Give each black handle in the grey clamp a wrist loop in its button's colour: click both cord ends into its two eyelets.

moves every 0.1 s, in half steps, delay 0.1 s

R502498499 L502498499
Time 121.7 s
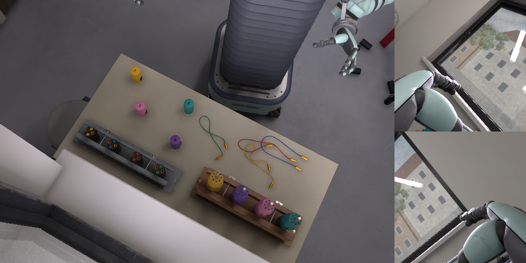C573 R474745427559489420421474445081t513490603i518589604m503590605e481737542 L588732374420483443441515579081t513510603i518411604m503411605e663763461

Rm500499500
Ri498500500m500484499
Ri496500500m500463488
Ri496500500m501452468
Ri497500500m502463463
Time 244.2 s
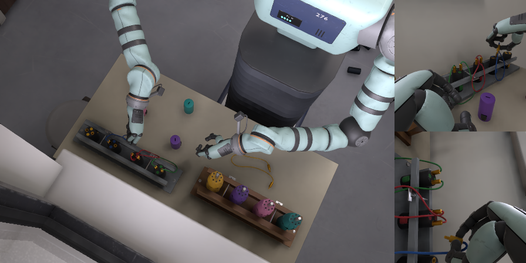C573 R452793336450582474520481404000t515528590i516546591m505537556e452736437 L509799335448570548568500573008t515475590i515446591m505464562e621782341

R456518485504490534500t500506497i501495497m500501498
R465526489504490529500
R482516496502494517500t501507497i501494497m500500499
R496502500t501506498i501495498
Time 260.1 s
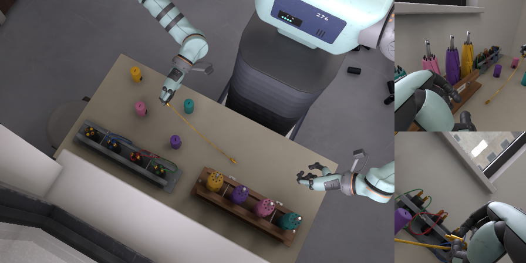C573 R477797367466579449457439433000t515530590i516546592m505538553e456744455 L581781311462570560585500553008t515475590i515446591m505464562e679758336

R418462525512496532500e491420521 L496498505
R417460519514496531500 L461502516
R419460514516496530500 L424508531
R421462506519496531500 L407512538
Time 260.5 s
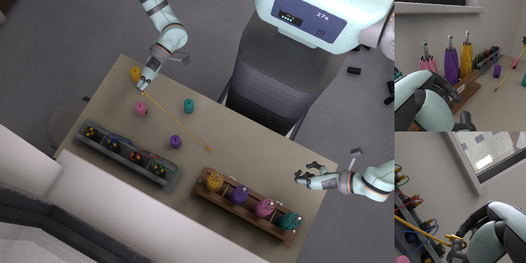C573 R458789373450574456474438426000t515530590i516546592m505538553e454726460 L577782313463570560585500553008t515475590i515446591m505464562e677759335

R425464499520496530500 L405514539
R431468489523494526500 L406516541e425542488
R438474481524494524500 L406518541e419544493
R447482472525494521500 L408520540e418538496
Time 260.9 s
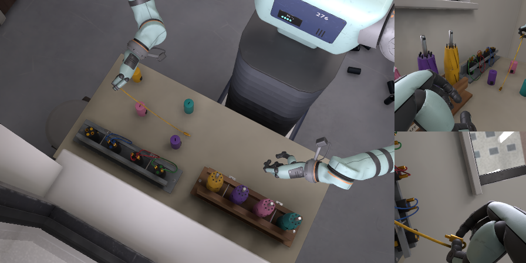C573 R441781372436568464490447416000t515530590i516546592m505538553e455714461 L556786321463570560585500553008t515475590i515446591m505464562e662766330

R453490464526494518500 L408520540e417534501
R460500455526492515500 L407520538
R467508450525490514500 L406522536
R473520444525492509500 L406522536
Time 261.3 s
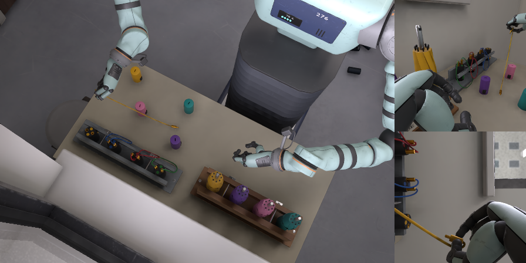C573 R429780364428564474502464407000t515530590i516546592m505538553e453715457 L535791330463570561585500552008t515475590i515446591m505464562e643774330

R479530439526492506500 L406520536
R484542436527488504500e490526426 L407520534
R488550439527488499500 L409518530
R492552450526488498500 L414514525
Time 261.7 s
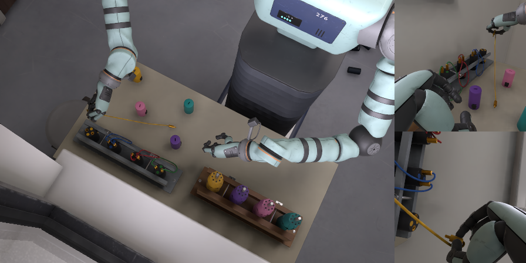C573 R423788351426565481511484402000t515530590i516546592m505538553e451721444 L514796337463570561585499552008t515475590i515446591m505464562e623777333

R497548465522490495500 L425510522e427480507
R501526481512494498500 L457504514e458480497
R504504495504498500500 L488498504
Rt501505498i501494497
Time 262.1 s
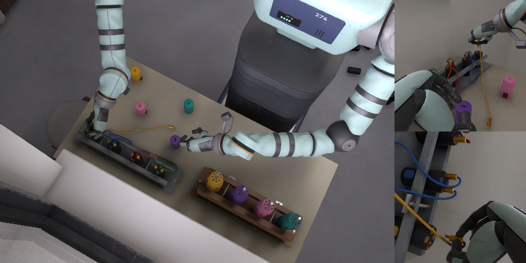C573 R421798342429569486518499402000t515530590i516546592m505538553e451724432 L498799342463571561585500552008t515475590i515446591m505464562e608774334

R504496503t501503499i501496498
Rm500500501
Rm500499502
R504496500t500503499 L502498499
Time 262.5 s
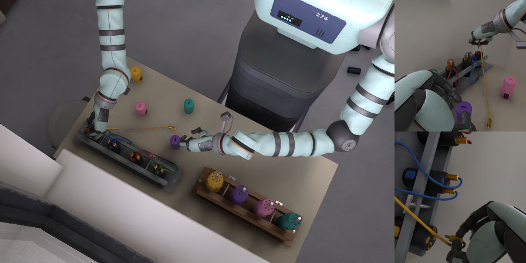C573 R421798343429569487517499402000t515530590i516546592m505538553e451724431 L498799342463571560585500553008t515475590i515446591m505464562e608774334

Rm500499502 L504498498
hold
L504496500
R503496501
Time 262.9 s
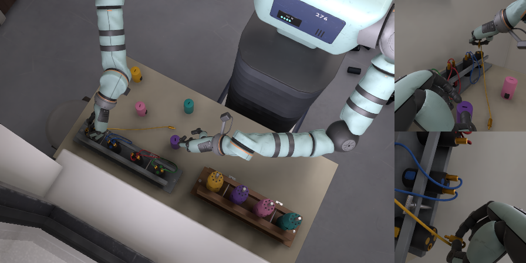C573 R421798342429569487517499402000t514530591i516546592m505537556e451724431 L498799341463571560585500553008t515475590i515446591m505464562e608774334

hold
hold
hold
R504508500494500506500
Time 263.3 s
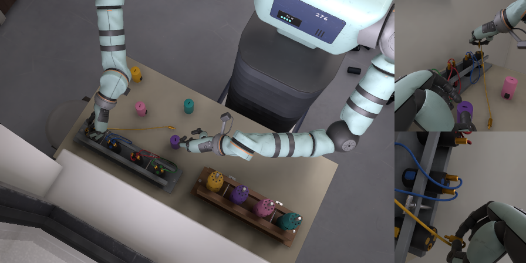C573 R421798342429569487517499402000t514530591i516546592m505537556e451724431 L498799341463571560585500553008t515475590i515446591m505464562e608774334

R505520502490500510500
R504518503492500506500
R503510501497502504500
R504506498499512503500
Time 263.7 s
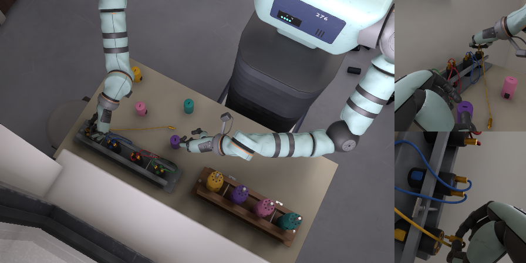C573 R422802342426565484518495402000t514530591i516546592m505537556e451730432 L498799341463571560585500553008t515475590i515446591m505464562e608774334

R502502499500526500500
R502500499500532500500
R502500499500530500500
R503500501500518500500t501504498
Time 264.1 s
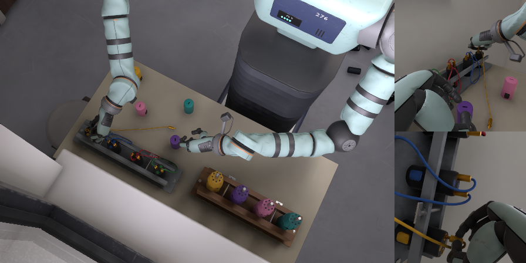C573 R421803342424565496501495400000t514530591i516546592m505537556e452733429 L498799341463571560585500553008t515475590i515446591m505464562e608774334

Rt501505498i500495498m500501499
Ri501495497
Rt502506498i501494497m500501498
Rt502508496i502492495
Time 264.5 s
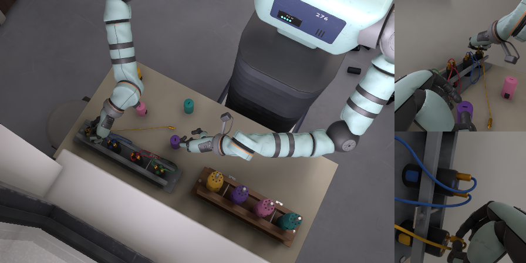C573 R421803343424565502493495400000t513530591i516546592m505537555e453734427 L498799341463571560585500553008t515475590i515446591m505464562e608774334

R503500501t503515492i503486491
R502502504501498502500t504520487i504481485
R502504504500486500500i503481485
R502504504500474500500t505520487m500500499
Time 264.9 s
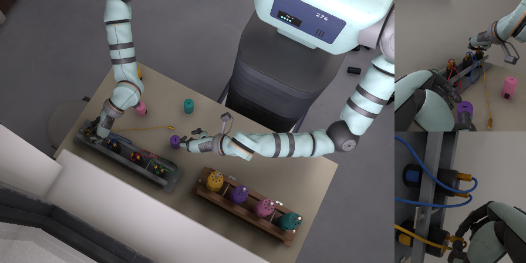C573 R422804343424564502494495400000t513530591i516546592m505538554e453734427 L498799341463571560585500553008t515475590i515446591m505464562e608774334

R502508504500468500500e497490515
R500510504500468500500
R500512504502480499500
R500512504
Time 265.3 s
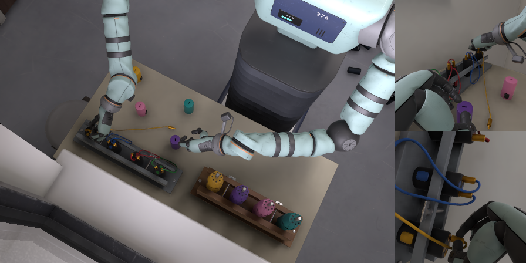C573 R422804343425564485515494401000t513530590i515546592m505538553e452732431 L498799341463571560585500553008t515475590i515446591m505464562e608774334

R502510504
R500512504
hold
hold
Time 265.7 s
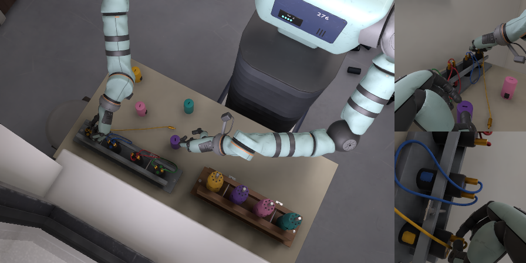C573 R422805343425564483517495402000t513531590i515546592m505538553e452733431 L498799341462571560585500553008t515475590i515446591m505464562e608774334

hold
R499512503502498490500
R499512503502498483500
R499506503
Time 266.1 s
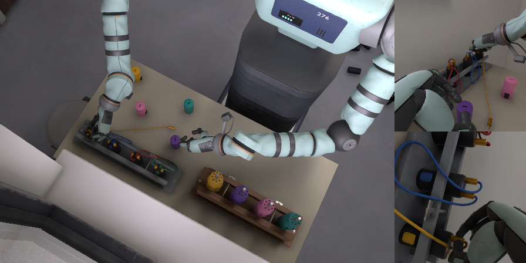C573 R422805343427566483518494402000t513531590i515546592m505538553e452732431 L498799341462571560585500553008t515475590i515446591m505464562e608774334

R501500502503500496500
R501498502t504514492i503486490m500500502
Rt503504497i501498496m500500505
Rt502495501i499507499m500499509
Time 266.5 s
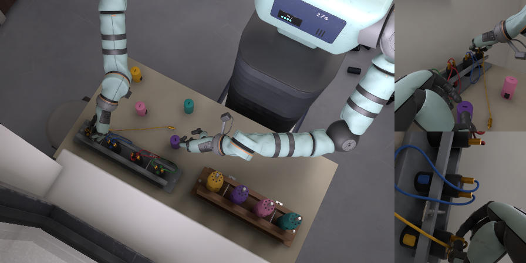C573 R422805343431570484517495402000t513531590i515546593m505538553e452730431 L498799341463571560585500553008t515475590i515446591m505464562e608774334

Rt502494501i499508499m500499507
R503498501t501493501i499508500
Rt500496500i499504500m500500502
Rt500499500i500501500
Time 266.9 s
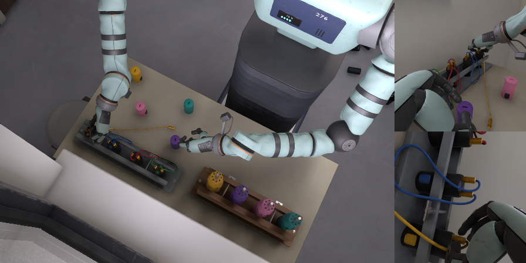C573 R421806343431570484517495402007t515526591i515554591m505537561e452730431 L498799341463571560585500553008t515475590i515446591m505464562e608774334

hold
Ri500499500
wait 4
R503494501
hold
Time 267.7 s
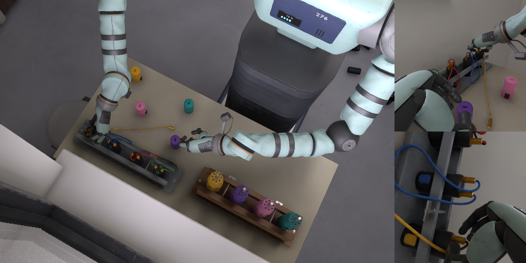C573 R422805343431570484517495402008t515525591i515554591m505537562e452730431 L498799341463571560585500553008t515475590i515446591m505464562e608774334

hold
hold
R506482499
R511464499499500498500
R527450504494498494500
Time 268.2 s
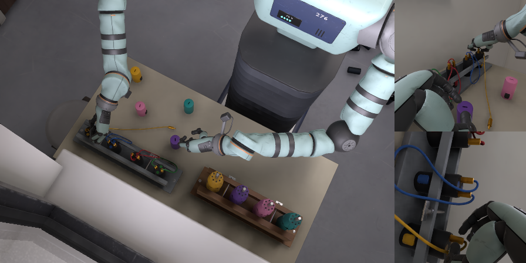C573 R422804342431570484518495402008t515525591i515554591m505537562e451729431 L498799341463571560585500553008t515475590i515446591m505464562e608774334

R543444509491496487500
R562458515489500479500
R575478517489506472500
R572496516492512468500e499492512
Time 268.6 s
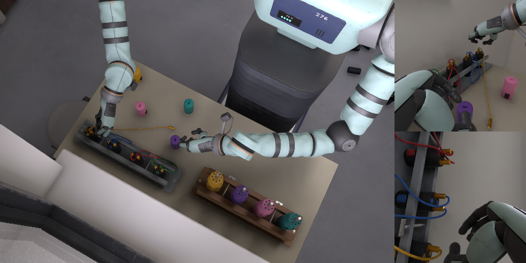C573 R431794344438576479517487402008t515525591i515554591m505537562e451723437 L498799341463571560585500553008t515475590i515446591m505464562e608774334

R567506514494516467500
R558512515497518468500
R551516516499520469500
R545518517499522469500
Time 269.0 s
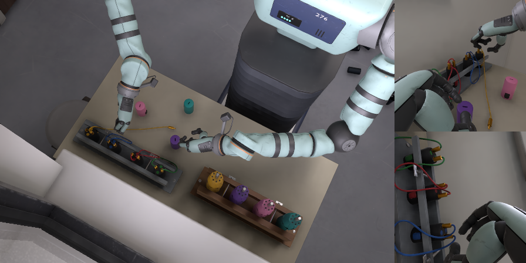C573 R446796347456588481502480402008t515525591i515554591m505537562e451722440 L498799341463571560585500553008t515475590i515446591m505464562e608774334

R541518517498522471500
R541518517498522471500
R538518516497522470500
R535520515497522470500
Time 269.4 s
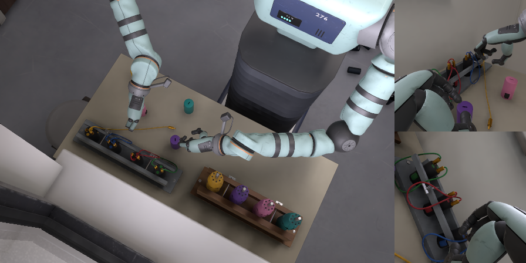C573 R456801351475596486480481404008t515525591i515554591m505537562e451725441 L498799341463571560585500553008t515475590i515446591m505464562e608774334

R532520517497522470500
R533518519496520471500
R533520519496520471500
R531520520495518469500
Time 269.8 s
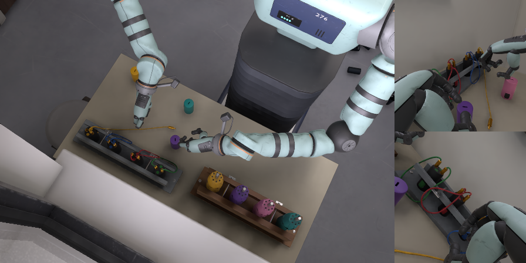C573 R463806355495599486461486409008t515525591i515554591m505537562e451729443 L498799341463571560585500553008t515475590i515446591m505464562e608774334

R529520521494516467500
R529518521491512466500
R526516520489508467500e504508520
R524514519489504467500
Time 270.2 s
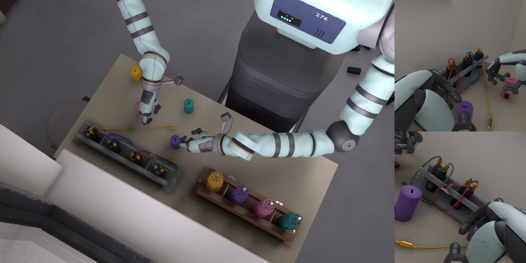C573 R471811359518596481447493415008t515525591i515554591m505537562e452733447 L498799341463571560585500553008t515475590i515446591m505464562e608774334

R522514516489498467500
R516514512489492470500
R509510509490488476500
R506506506493492488500
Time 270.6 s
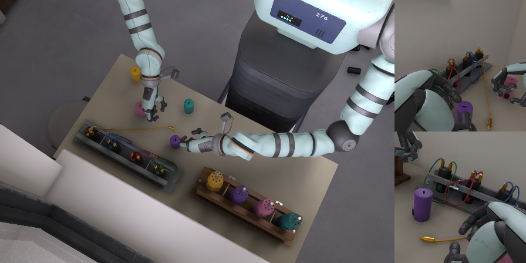C573 R475815362542587473447500415008t515525591i515554591m505537562e453735452 L498799341463571560585500553008t515475590i515446591m505464562e608774334

R504500503
hold
hold
R519510481499504498500
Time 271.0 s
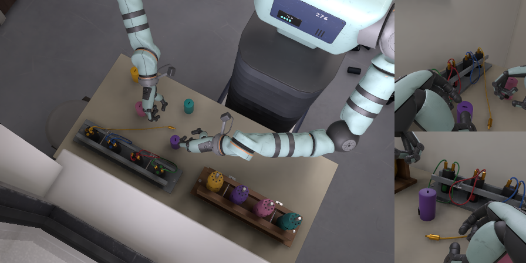C573 R476816363547584473450500413008t515525591i515554591m505537562e454736453 L498799341463571560585500553008t515475590i515446591m505464562e608774334

R534526462498508496500
R532532463496512497500
R524532473496512497500
R517528484
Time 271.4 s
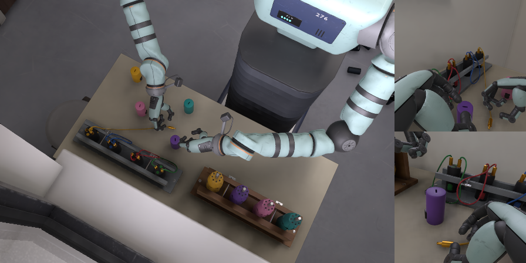C573 R482822356548582468444500417008t515525591i515554591m505537562e456746449 L498799341463571560585500553008t515475590i515446591m505464562e608774334

R510520493
R505514497
R504510498
hold
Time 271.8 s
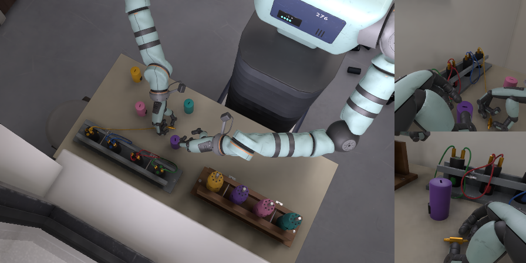C573 R483827354548581467443500418008t515525590i515554591m505537562e459753448 L498799341463571560585500553008t515475590i515446591m505464562e608774334

hold
Rt499502499i500498499m500500499
Rt500505498i501495498m500500497
Rt500506498
Ri501496499m500500497
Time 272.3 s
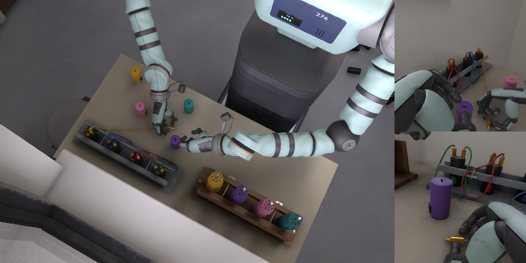C573 R483827354548582467443500418006t515526589i515552590m505537561e459753448 L498799341463571560585500553008t515475590i515446591m505464562e608774334

Ri500497500m500500497
Ri500498500
Rt500500501i500500501m500500497
Ri500500501
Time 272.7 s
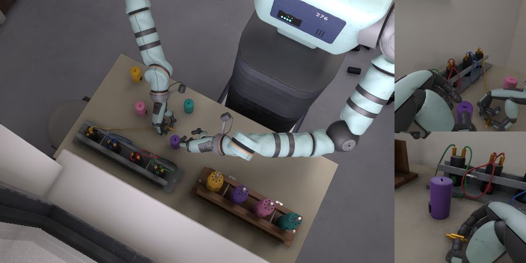C573 R483827354547582467443500418000t515530589i516549590m505537557e459753448 L498799341463571560585500553008t515475590i515446591m505464562e608774334

Rm500501498
Rt500501500i500499500
R503496501i500498500
Ri500499500m500500501
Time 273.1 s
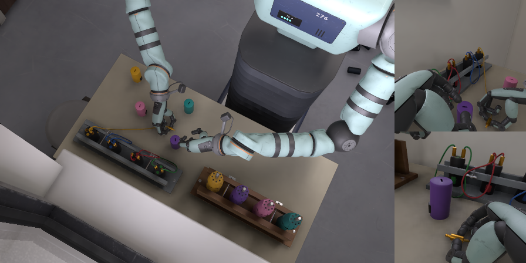C573 R483827354547582467443500418001t515530589i516549590m505537555e459753448 L498799341463571560585500553008t515475590i515446591m505464562e608774334

Ri500498500
Rt499502500
hold
R503496501
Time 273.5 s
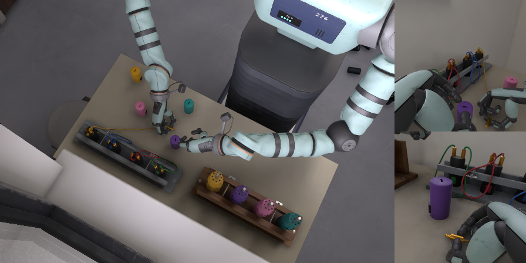C573 R483827354547582467443500418000t515530589i515548591m505537556e459753448 L498799341463571560585500553008t515475590i515446591m505464562e608774334

R503490501
R502478499501500502500t500502499
R498458496500498509500i500498499
R491444496500496516500e480454492
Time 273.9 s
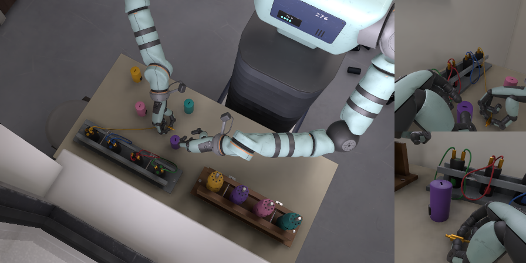C573 R483825354547582467443500418000t515531590i515548591m505537556e458752448 L498799341463571560585500553008t515475590i515446591m505464562e608774334

R481444494499494523500
R475450495501490531500t501502499
R470456495503488535500
R466462495502490538500
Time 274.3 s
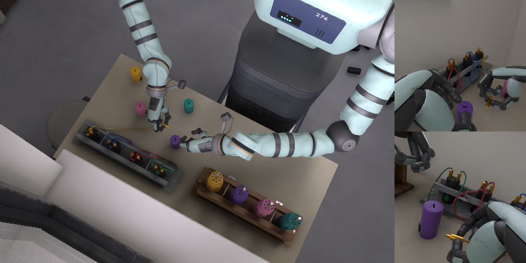C573 R478814352533589469448490415000t515531590i515548591m505537556e454742447 L498799341463571560585500553008t515475590i515446591m505464562e608774334

R464466496502490538500
R464468496503488535500
R462470497503488535500
R461472498504490537500
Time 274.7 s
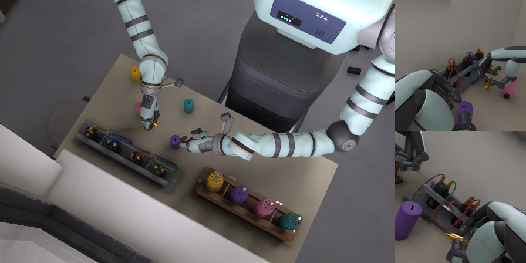C573 R469807351510596473460479411000t515531590i515548591m505537556e452734445 L498799341463571560585500553008t515475590i515446591m505464562e608774334

R458474497504490537500
R457474496505490536500
R453476498505490536500
R452476496505490536500
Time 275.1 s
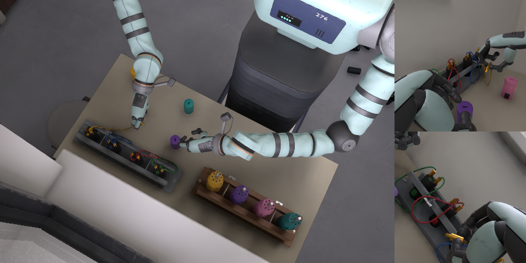C573 R459802351485596475475472407000t515531590i515548591m505537556e452729445 L498799341463571560585500553008t515475590i515446591m505464562e608774334

R450476495505490536500e497482490
R448478496505490536500e498484492
R447482494505490536500e499490489
R443482492507490535500e499494489
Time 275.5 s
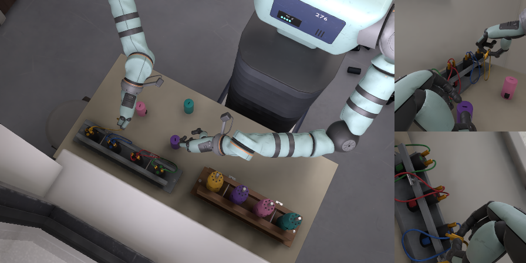C573 R446797350462589477490471405000t515531590i515548591m505537556e451726444 L498799341463571560585500553008t515475590i515446591m505464562e608774334

R439486492509490534500i501497499e499498489
R436488491510490536500e499498485
R436492491510490536500t500503499
R438498490509488534500t500502499i500498499m500500499
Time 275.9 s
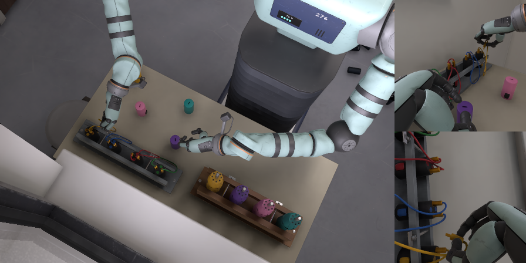C573 R431795348441578478505477403000t515531590i516548591m505537556e451724441 L498799341463571560585500553008t515475590i515446591m505464562e608774334

R447512490511488533500t500503499
R457520491511490530500t500504499i500497499
R478512496508494519500t500504498i500496498m500500498
R496500500t500505498i501496498
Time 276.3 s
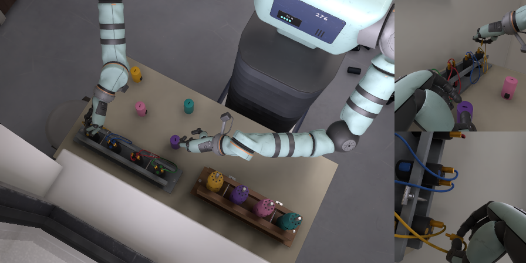C573 R418797345425563478518488402000t515531590i516548591m506537555e451728437 L498799341463571560585500553008t515475590i515446591m505464562e608774334

Rt500504498
Rt500502499i500498499
R503498501501500502500m500500501
R504510503505500509500m500500502
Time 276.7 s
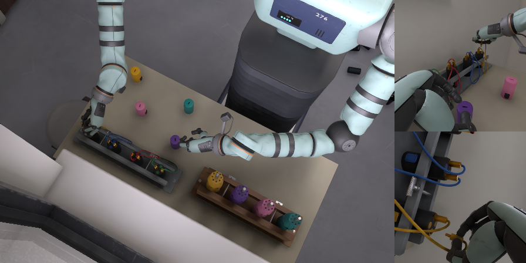C573 R417797345424561478519490402000t515531590i516548591m506537553e451728437 L498799341463571560585500553008t515475590i515446591m505464562e608774334

R504522503508500516500
R504520503508500511500
R505512502503502505500
R504504500501514502500
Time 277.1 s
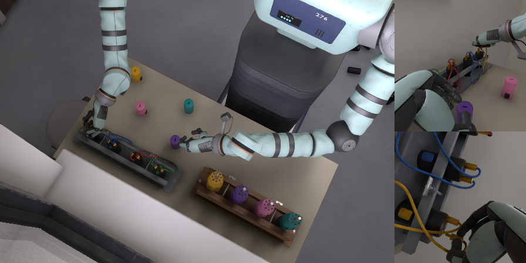C573 R417802345419556481520496402000t515531590i515548591m506537555e452731435 L498799341463571560585500553008t515475590i515446591m505464562e608774334

R504502498500526500500
R502500499500532500500
R502500499500530500500t500503499e506514469
R503500501500518500500t500504499i500497499
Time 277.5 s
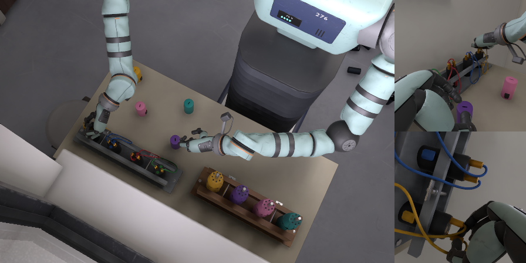C573 R417803345417556495504496400000t515531590i515548591m506537555e452734431 L498799341463571560585500553008t515475590i515446591m505464562e608774334

Rt501504498i501496498m500500499
Ri501497499
Rt501504498i501496498
Rt501506497i501494497
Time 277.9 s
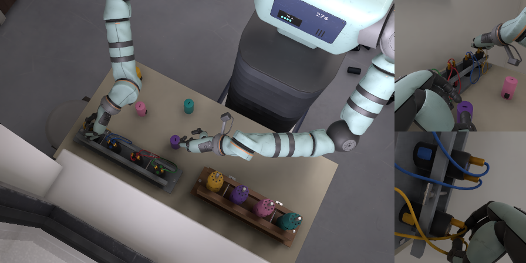C573 R417803346417556502496496400000t515531590i516548591m506537555e453735429 L498799341463571560585500553008t515475590i515446591m505464562e608774334

R503500501t502512493i502488493
R503500501500498500500t503518488i504483488
R502502504500486500500t503519488i504482487m500500499
R502506504500474500500
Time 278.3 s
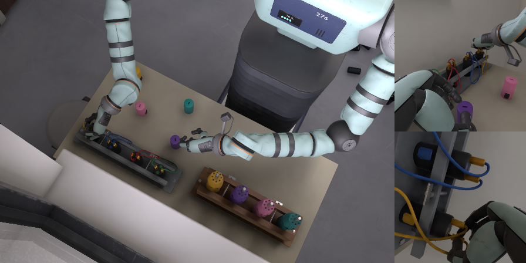C573 R417803346417556501496496400000t514531590i516548591m506537554e453735429 L498799341463571560585500553008t515475590i515446591m505464562e608774334

R500508504500468500500
R500510504500470500500
R500512504500480500500m500501499
R502508504
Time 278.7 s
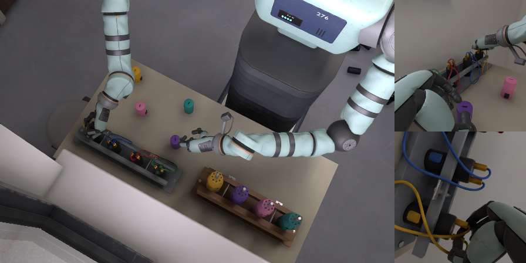C573 R417805346418555484516496401000t514532590i515548592m506537553e452734433 L498799341463571560585500553008t515475590i515446591m505464562e608774334

R502510504
R502512504
hold
hold
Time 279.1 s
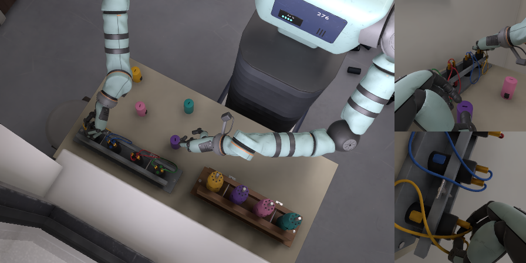C573 R417805346418555481520495402000t514533590i515548592m506538553e452735434 L498799341462571560585500553008t515475590i515446591m505464562e608774334

R500512504495500487500
R498510505488500477500
R500504504491498482500
R501498502
